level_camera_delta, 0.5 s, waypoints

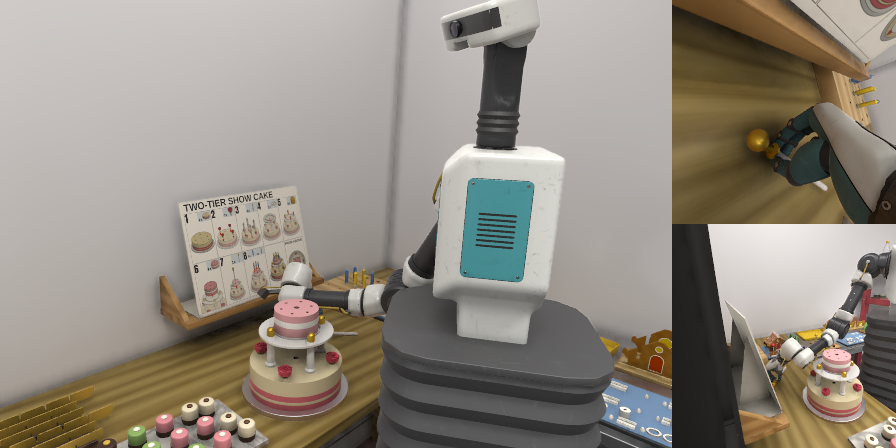R -59 673 1365, 24 97 -5, -3 6 100, 6, tips 16 34 124, 23 56 125, 6 55 125, -10 40 64, -21 39 58. Base. Camera 691, 1 25 97, 100 -4 0

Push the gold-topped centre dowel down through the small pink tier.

R500482498500501501494t502518493i499492497m499491495r500500494l500500496 B500500500
